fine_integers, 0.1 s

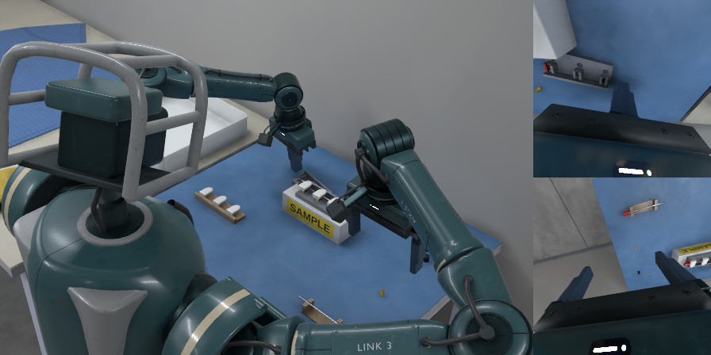R 368 -218 208, 18 0 -98, 0 100 0, 110. L 621 203 28, 18 -3 -98, 16 99 0, 0. Base. Camera -324 -643 903, 57 57 -58, 71 -70 2
36787,-21781,20774,-52,29589,40,11000,62115,20313,2810,2435,29529,-205,0,0,0,0

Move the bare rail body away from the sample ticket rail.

36813,-21772,20778,-50,29589,42,11000,62044,19792,2837,2428,29531,-205,91,-15,-3,0
